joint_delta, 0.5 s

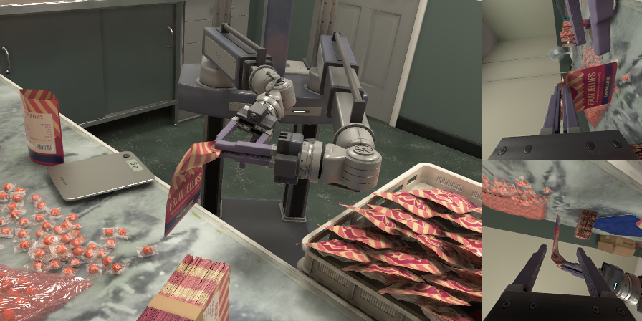R joints -19 5 11 -71 -51 70, 641 -157 181, 83 -50 -26, 48 87 -13, 60. L joints -9 157 184 88 -96 -1, 724 -174 233, -25 -97 -4, 2 3 -100, 3. Torso joints 513. Camera 1455 -200 598, -88 7 -46, 4 100 8

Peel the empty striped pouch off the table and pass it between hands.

L500500500500500500502
